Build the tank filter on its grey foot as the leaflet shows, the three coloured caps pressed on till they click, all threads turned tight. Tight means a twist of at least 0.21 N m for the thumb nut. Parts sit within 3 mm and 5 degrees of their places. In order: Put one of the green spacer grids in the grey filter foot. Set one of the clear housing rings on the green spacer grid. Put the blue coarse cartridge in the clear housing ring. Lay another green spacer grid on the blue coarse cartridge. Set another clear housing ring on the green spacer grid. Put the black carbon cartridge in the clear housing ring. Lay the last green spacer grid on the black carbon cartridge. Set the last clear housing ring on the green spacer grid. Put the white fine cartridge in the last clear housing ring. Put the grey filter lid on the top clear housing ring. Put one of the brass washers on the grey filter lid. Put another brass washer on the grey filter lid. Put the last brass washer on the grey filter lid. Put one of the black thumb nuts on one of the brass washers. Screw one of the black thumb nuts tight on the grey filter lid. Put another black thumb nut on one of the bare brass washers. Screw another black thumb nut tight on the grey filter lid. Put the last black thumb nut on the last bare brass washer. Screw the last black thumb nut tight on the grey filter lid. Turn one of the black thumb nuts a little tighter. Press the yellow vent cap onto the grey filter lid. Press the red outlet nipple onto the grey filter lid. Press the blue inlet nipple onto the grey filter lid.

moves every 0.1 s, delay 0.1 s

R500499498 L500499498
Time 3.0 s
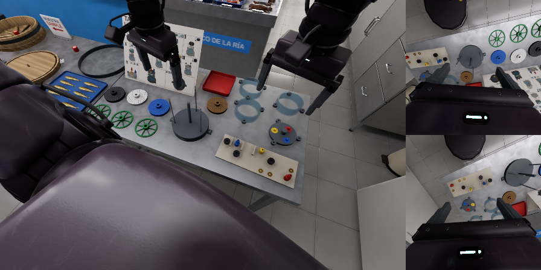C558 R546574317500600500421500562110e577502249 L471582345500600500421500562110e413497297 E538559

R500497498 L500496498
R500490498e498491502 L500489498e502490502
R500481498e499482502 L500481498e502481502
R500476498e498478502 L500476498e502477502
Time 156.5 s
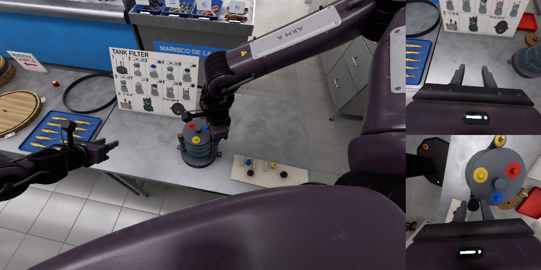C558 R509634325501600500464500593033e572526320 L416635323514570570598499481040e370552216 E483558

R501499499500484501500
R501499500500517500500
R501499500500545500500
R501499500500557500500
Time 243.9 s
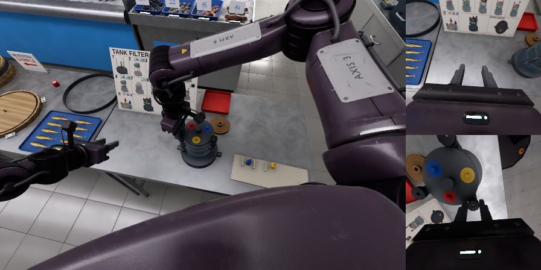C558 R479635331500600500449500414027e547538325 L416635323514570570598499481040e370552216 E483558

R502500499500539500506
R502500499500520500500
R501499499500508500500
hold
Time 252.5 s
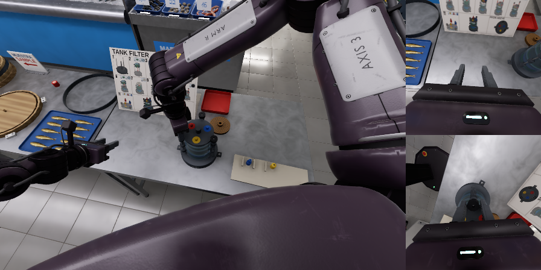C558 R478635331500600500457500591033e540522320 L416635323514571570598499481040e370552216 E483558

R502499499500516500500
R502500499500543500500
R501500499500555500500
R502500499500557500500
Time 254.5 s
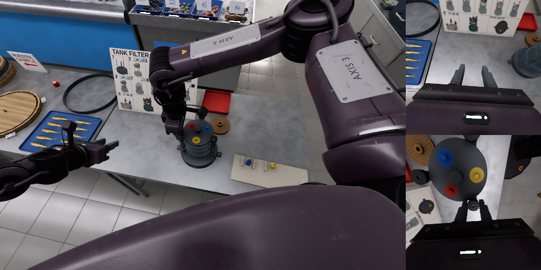C558 R478635331500600500477500403026e547538325 L416635323514570570598499481040e370552217 E483558

R501500499500557500500
R501500499500554500510
R501500499500537500507e500508501
R501500499500520500500
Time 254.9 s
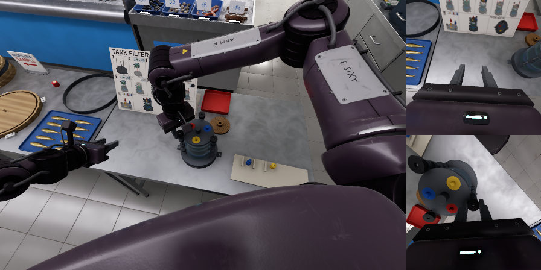C558 R478635331500600500414500449026e548542326 L416635323514570570598499481040e370552216 E483558

R501500499500508500500
R502500500500502500500
R502499500
hold
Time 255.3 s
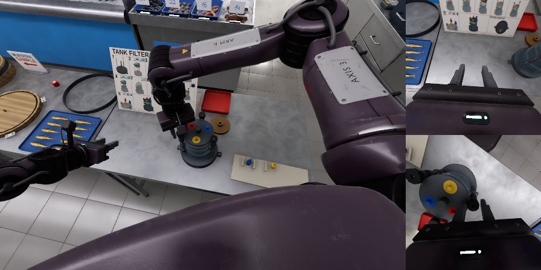C558 R479635331500600500408500460033e548542326 L416635323514570570598499481040e370552216 E483558

hold
hold
R501499499500475500500
R501499499500450500500
R501499499500442500500e495486498
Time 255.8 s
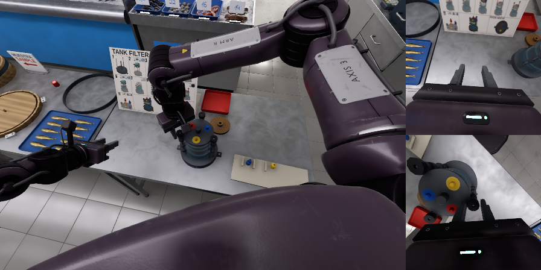C558 R478635331500600500422500437033e548541326 L416635323514570570598499481040e370552216 E483558

R501499499500441500500
R502499499500441500500e492483496
R502500499500441500500
R502499499500441500500
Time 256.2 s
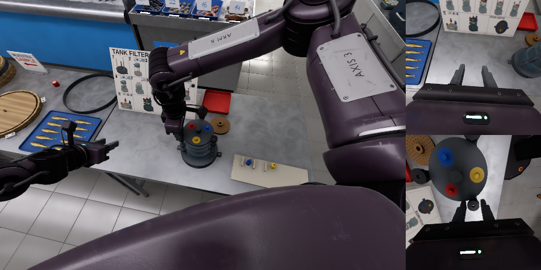C558 R479635331500600500500500400033e546535325 L416635323514571570598499481040e370552216 E483558

R501499499500442500500e492484495
R501499499500442500500
R502499499500441500500
R502500499500441501500e492486494
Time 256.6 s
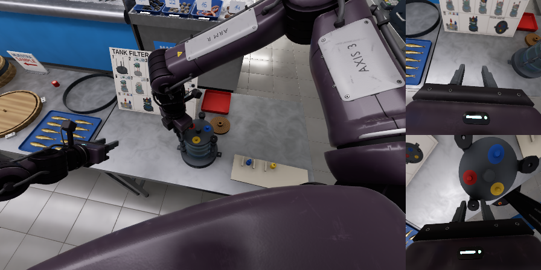C558 R478635331501600500578500437033e543528322 L416635323514570570598499481040e370552216 E483558

R501500499500441501500
R501499499500441500500
R502499500500446500484e493494496
R502499500500466500500
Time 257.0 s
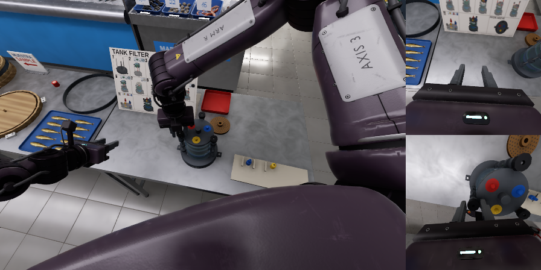C558 R478635331500600500598500521033e539521320 L416635323514570570598499481040e370552216 E483558

hold
hold
hold
hold
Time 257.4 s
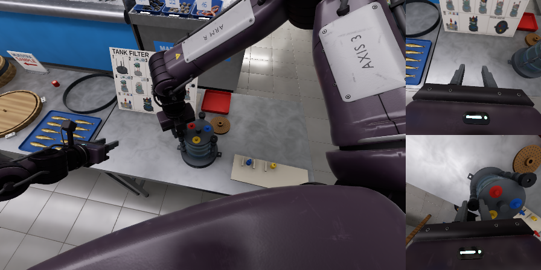C558 R479635331500600500592500540026e539520319 L416635323514570570598499481040e370552216 E483558

R502499499500504500500
R501499499500524500500
R501499499500546500500
R501499499500556500500
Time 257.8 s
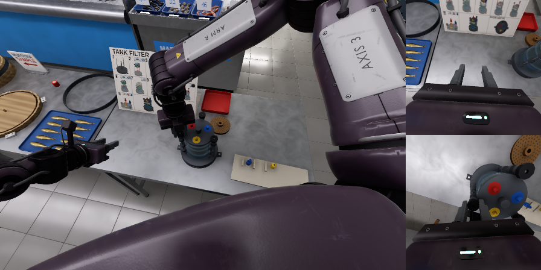C558 R479635331500600500599500516026e540522320 L417635323514570570598499481040e370552216 E483558

R501500499501557500500
R501500499501558500500e505516506
R502500499500557500500
R502500499500551500500
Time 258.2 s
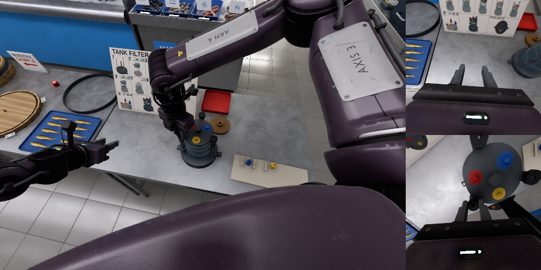C558 R478635331500600500576500436025e543529323 L416635323514570570598499481040e370552216 E483558

R502500499500545500500e503512503
R502500499500542500500
R501500499500539500500
R501500499500525500500
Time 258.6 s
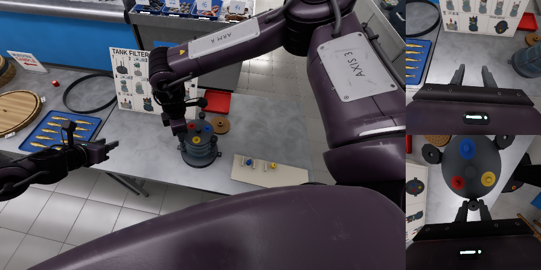C558 R479635331500600500521500402025e546534325 L416635323514570570598499481040e370552216 E483558

hold
hold
hold
hold
R502500499500517501500
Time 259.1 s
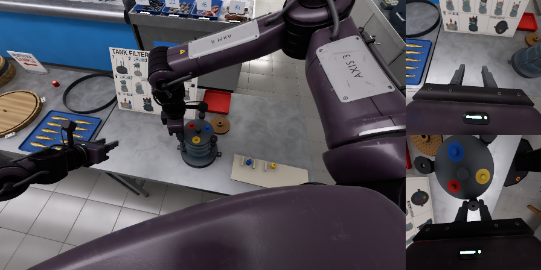C558 R478635331500600500508500400025e546536325 L416635323514570570598499481040e370552216 E483558

R502500499500532501500e500506501
R502500499500538500500
R501500499500538500500e499505501
R501500499500539500500e498501500
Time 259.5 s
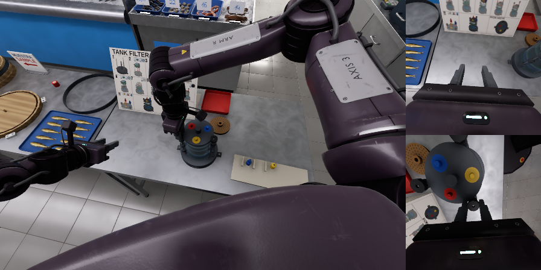C558 R479635331500600500466500406027e547538325 L416635323514570570598499481040e370552216 E483558

R501500499500539500500
R501500499500538500500
R502500499500535500500e500507501
R502500499500522500500
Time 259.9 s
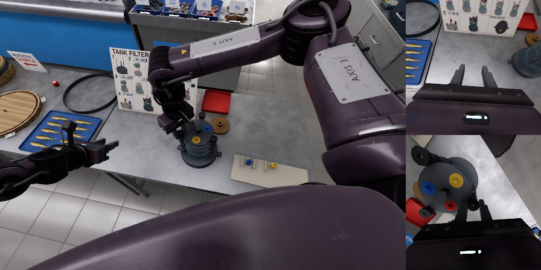C558 R478635331500600500421500439026e548540326 L416635323514570570598499481040e370552216 E483558

hold
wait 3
R501499500500501500510
R501499500500500500509
hold
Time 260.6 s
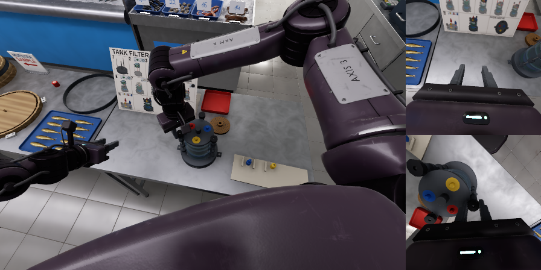C558 R479635331500600500415500448026e548541326 L416635323514570570598499481040e370552217 E483558

hold
hold
hold
hold
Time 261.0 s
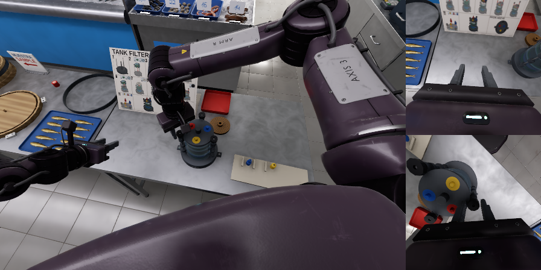C558 R478635331500600500415500448035e548541326 L416635323514570570598499481040e370552216 E483558

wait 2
R502494499
R502488499500499500503e498488498
R505484498500493500500
R508483497500486500500
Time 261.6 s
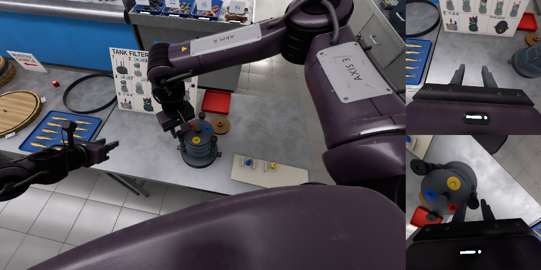C558 R479633331500600500415500447035e548538325 L416635323514570570598499481040e370552216 E483558

R511488497500476500500
R512494498500467500500
R513498498500464500500
R513499497500463500500e508491498
